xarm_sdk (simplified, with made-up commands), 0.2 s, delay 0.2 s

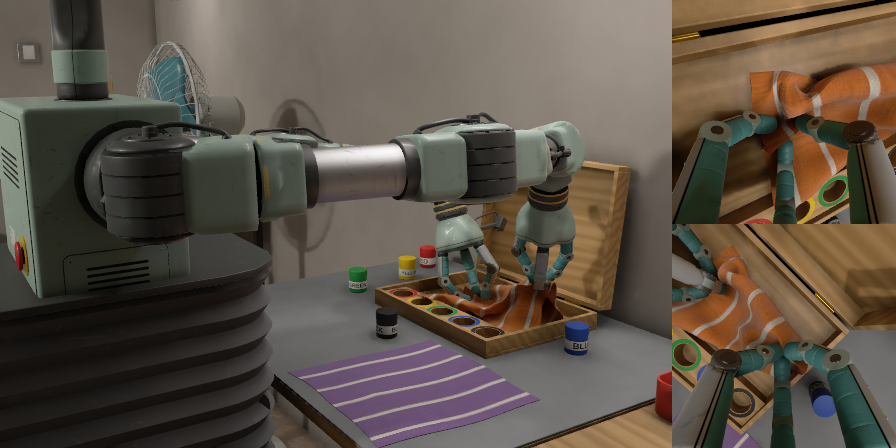R 707 -106 87, 22 26 -94, 25 -95 -20, 3, tips 0 -10 145, 9 3 145, -8 2 144. L 696 44 19, 10 -33 -94, 28 -90 35, 23, tips 0 22 144, 17 -7 142, -16 -7 143. Base. Camera -166 -958 451, 48 85 -22, 87 -50 -1
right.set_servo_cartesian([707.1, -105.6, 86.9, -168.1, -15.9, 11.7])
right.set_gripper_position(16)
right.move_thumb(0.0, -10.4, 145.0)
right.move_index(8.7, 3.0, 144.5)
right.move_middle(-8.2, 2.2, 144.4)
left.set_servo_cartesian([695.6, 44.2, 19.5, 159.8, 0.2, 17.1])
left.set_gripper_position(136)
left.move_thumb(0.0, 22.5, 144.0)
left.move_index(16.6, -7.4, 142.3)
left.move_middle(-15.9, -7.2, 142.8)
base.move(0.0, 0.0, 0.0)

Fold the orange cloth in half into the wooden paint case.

right.set_servo_cartesian([707.4, -105.6, 86.8, -168.1, -15.9, 11.7])
right.set_gripper_position(0)
right.move_thumb(0.0, -3.0, 141.0)
right.move_index(-3.8, -2.1, 137.8)
right.move_middle(3.2, -1.7, 138.0)
left.set_servo_cartesian([694.4, 43.8, 14.9, 159.8, 0.3, 17.1])
left.set_gripper_position(68)
left.move_thumb(0.0, 17.8, 143.5)
left.move_index(12.3, -6.4, 143.1)
left.move_middle(-10.8, -6.6, 142.6)
base.move(-0.1, 0.2, 0.0)
